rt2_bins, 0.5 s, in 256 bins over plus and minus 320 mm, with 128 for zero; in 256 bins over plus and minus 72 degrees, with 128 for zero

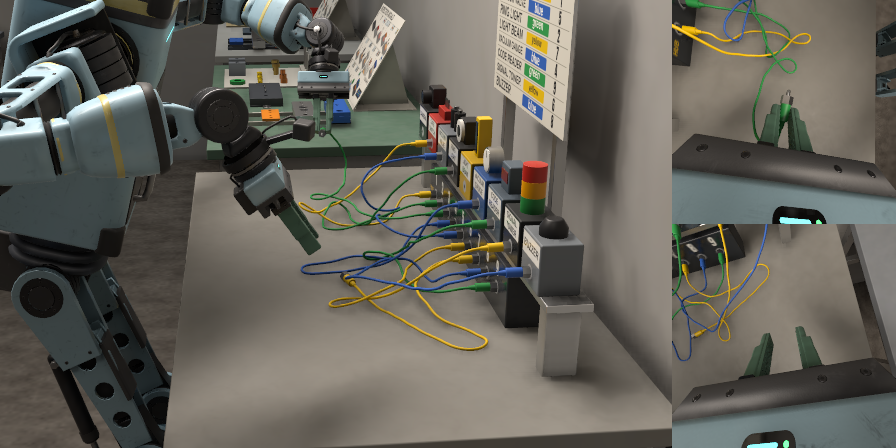R 344 -519 193, 56 0 -83, 1 -100 1, 33. L 421 282 148, -6 -54 -84, -99 12 0, 13. Base. Camera 276 -1743 649, 8 94 -33, 100 -8 0

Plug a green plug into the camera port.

0 128 128 128 128 128 128 179 138 126 130 129 128 199 255 128 128 128
